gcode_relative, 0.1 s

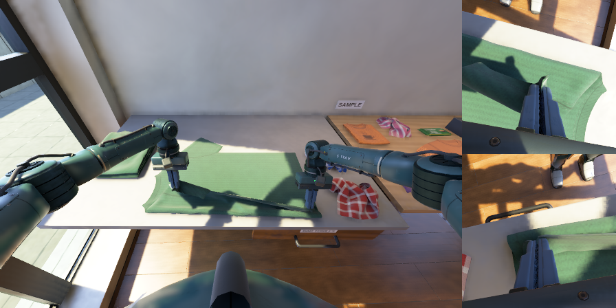R 477 -289 854, -42 0 -91, 0 100 0, 2. L 522 202 914, -27 -1 -96, -1 100 -1, 3. Base. Head 0 41. Camera 113 0 1420, 75 0 -66, 0 -100 0

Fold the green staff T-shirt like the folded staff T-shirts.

T1 G91 G1 X-4.8 Y-0.4 Z2.8 A-0.1 B0.5 C0.0 S0.0
T2 G91 G1 X-10.9 Y-0.4 Z6.0 A0.1 B1.1 C0.2 S0.0
